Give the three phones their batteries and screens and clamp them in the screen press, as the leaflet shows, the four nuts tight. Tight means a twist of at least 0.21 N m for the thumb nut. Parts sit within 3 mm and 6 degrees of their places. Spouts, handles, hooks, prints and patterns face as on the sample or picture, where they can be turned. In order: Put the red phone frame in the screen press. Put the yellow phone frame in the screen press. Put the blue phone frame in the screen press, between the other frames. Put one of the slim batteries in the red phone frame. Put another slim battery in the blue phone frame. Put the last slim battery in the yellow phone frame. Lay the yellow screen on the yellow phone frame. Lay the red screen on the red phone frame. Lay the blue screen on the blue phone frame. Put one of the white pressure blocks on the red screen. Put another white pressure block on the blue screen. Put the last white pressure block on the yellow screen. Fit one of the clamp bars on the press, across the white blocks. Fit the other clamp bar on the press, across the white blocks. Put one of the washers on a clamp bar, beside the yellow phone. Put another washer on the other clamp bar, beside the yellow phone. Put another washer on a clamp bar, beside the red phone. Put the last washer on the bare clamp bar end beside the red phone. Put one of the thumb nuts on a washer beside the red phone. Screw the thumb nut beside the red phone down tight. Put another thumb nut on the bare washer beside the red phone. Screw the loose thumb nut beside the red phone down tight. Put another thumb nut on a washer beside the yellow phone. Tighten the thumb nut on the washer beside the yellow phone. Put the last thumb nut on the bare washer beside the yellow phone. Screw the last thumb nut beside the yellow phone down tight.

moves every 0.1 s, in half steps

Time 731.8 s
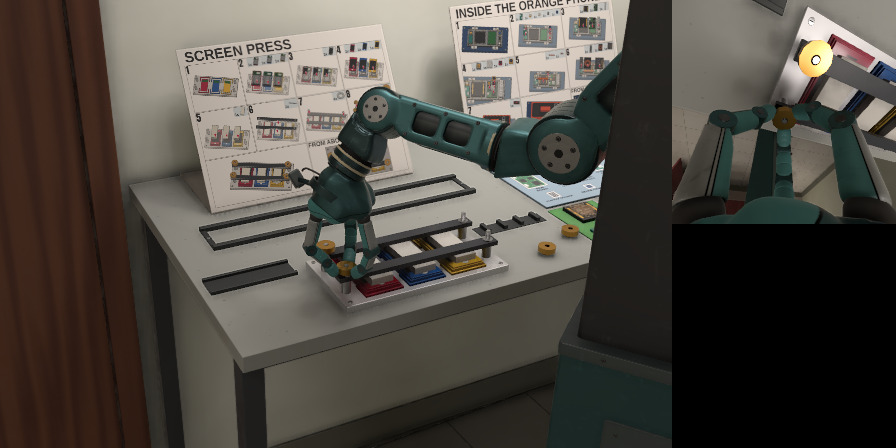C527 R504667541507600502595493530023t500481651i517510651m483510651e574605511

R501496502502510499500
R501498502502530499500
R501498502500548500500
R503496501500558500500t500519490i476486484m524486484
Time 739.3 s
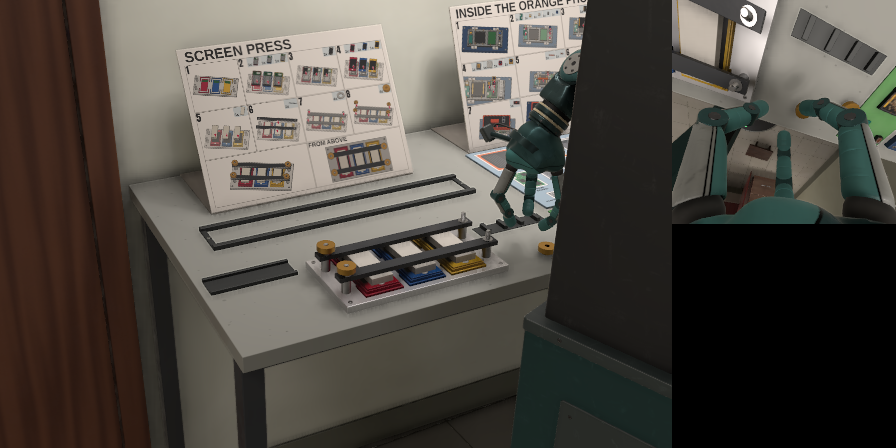C527 R579663574499600500595501530042t500470652i526515652m475515652e610611515

R557546510499478498500
R532538506499486498500
R512526503
R501512502
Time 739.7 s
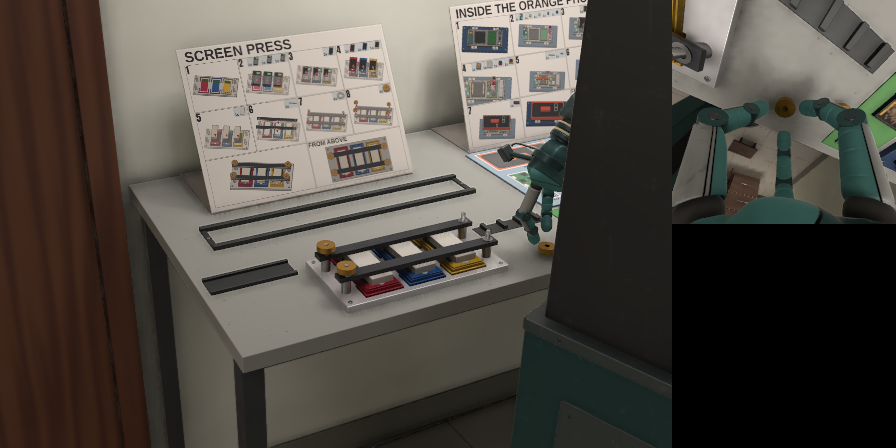C527 R589672576500600500590500543042t500470652i526515652m475515652e612610518

R500504500
hold
hold
hold
R498514501
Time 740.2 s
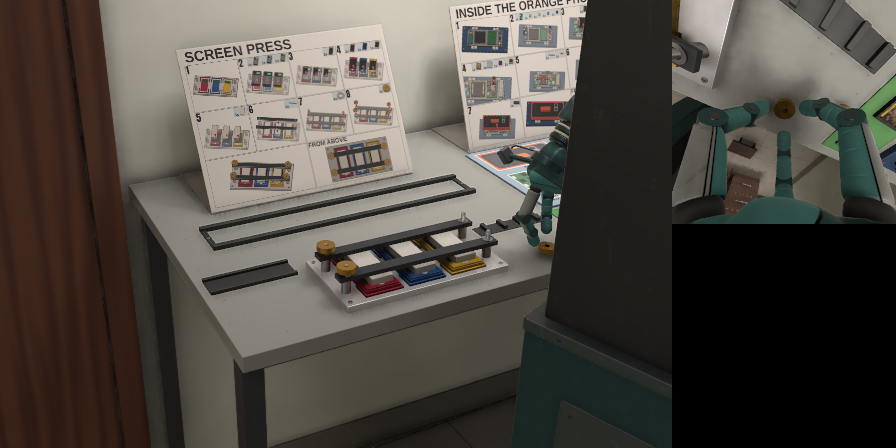C527 R589673576500600500590500543042t500470652i526515652m475515652e612610518

R500526503
R501528502
R501520502
R500512500
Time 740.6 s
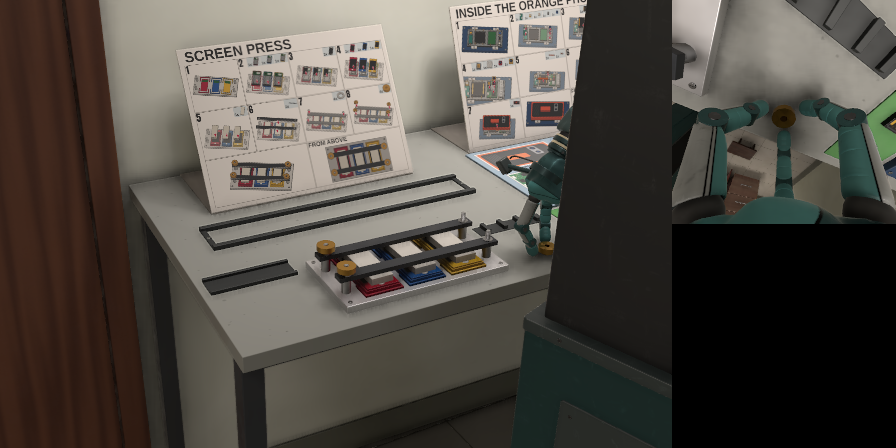C527 R589678577500600500590500543042t500470652i526515652m475515652e612609520

hold
hold
Rt500502500i498499500m502499500
Rt500508500i496498500m504498500
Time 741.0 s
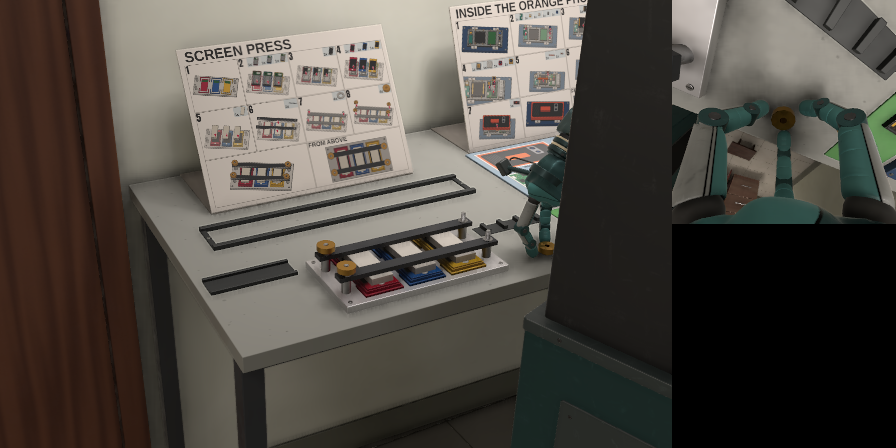C527 R589678577500600500590500543041t500471652i525514652m475514652e612609520

Rt500504500
Rt500504500i496498500m504498500
Rt500504500i496498500m504498500
Ri496498500m504498500
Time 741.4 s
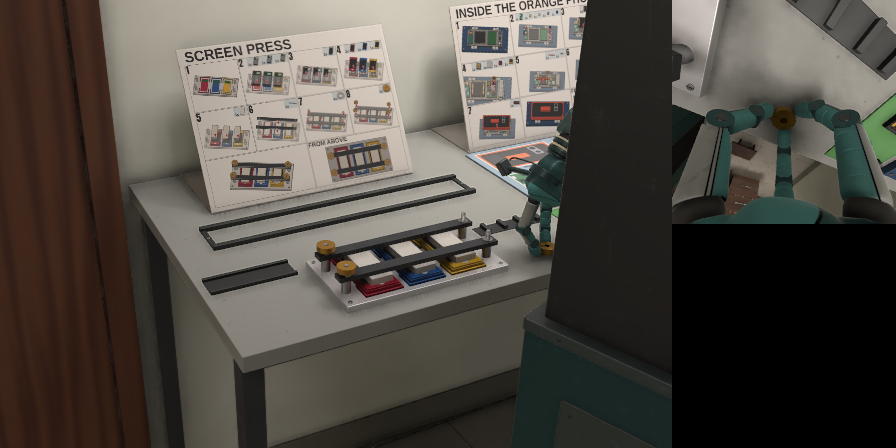C527 R589678577500600500590500543030t500478652i520512652m479512652e612609520

Rt500500501i499500500m501500500
Rt500506498i492495497m508495497
Rt500512494i485491492m515491492
Rt500516492i480488489m520488489
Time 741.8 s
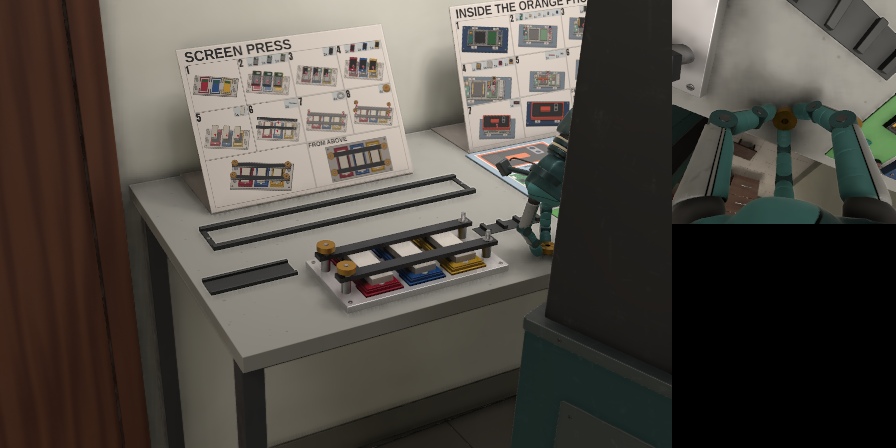C527 R589678577500600500590500543024t500480652i518510652m482510652e612609520

R500496500t500514493m518490490
R497482500t500513494
R493464500500498500500
R478448507501492502500
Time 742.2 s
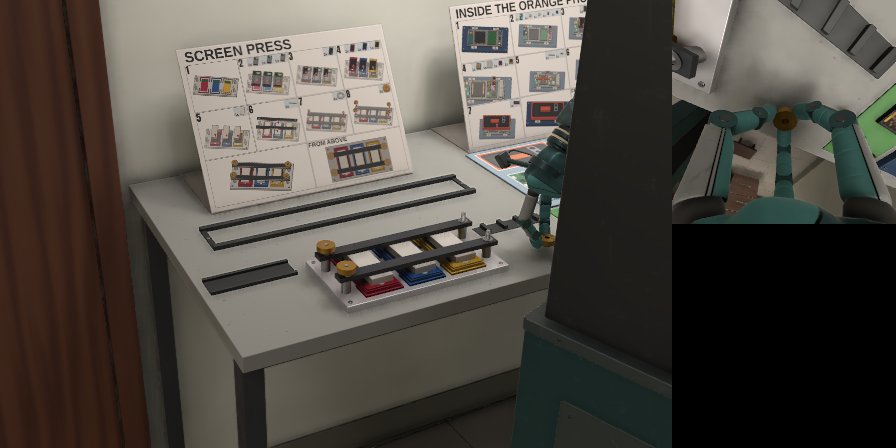C527 R588674577500600500590500544023t500481651i518510651m483510651e612609519

R457438512500486500500
R433442517500480500500
R415452523500474500500
R405466522500472500500
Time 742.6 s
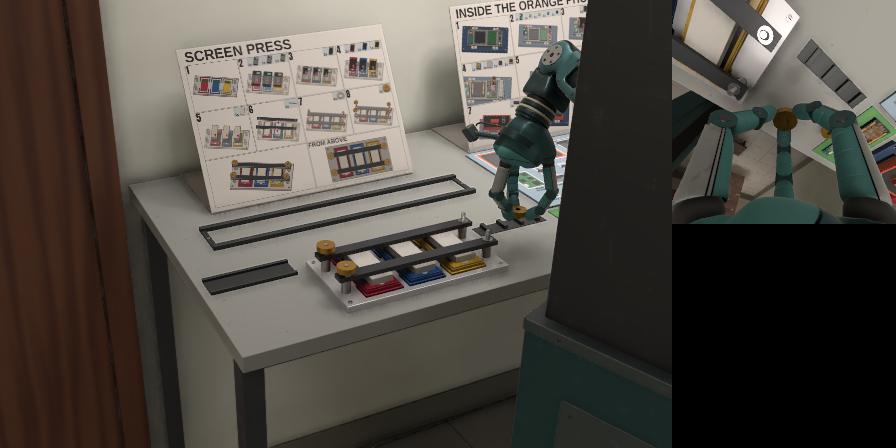C527 R573662581500600500581500558023t500481651i518510651m483510651e605605525

R403474524500474500500
R414486521500476500500
R429494518500480500500
R455504510501488502500
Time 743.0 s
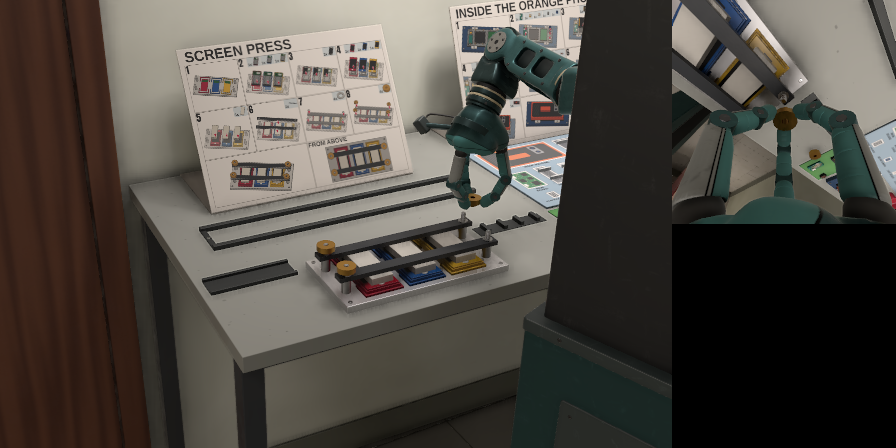C527 R556660585501600500571499570023t500481651i518510651m483510651e594595535

R478508507501494502500
hold
hold
R502500499
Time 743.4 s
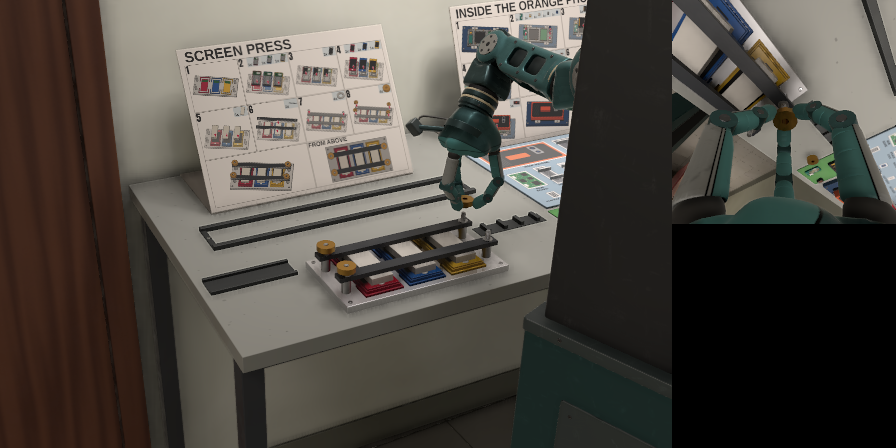C527 R555661585500600500570500571023t500481651i518510651m483510651e592592537

hold
hold
hold
R497506500
R497514500
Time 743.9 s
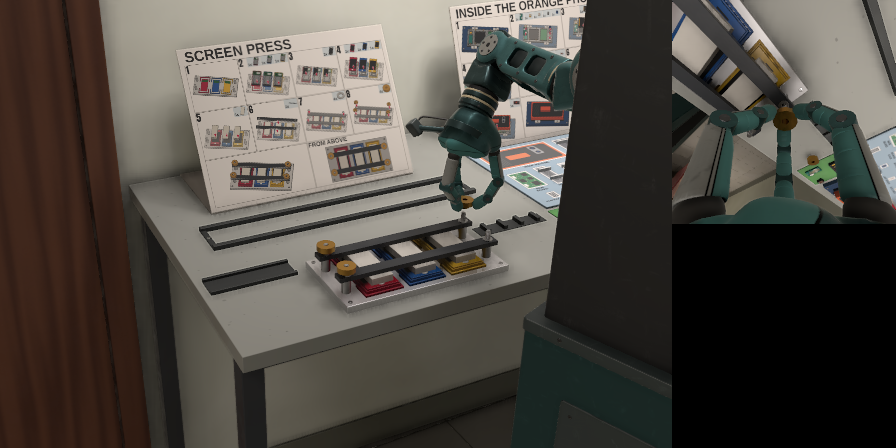C527 R554662585500600501570500571023t500481651i518510651m483510651e592592537

R499516498
R499516498
R499516498i481489489m518491491
R500516500500508500500m518491491
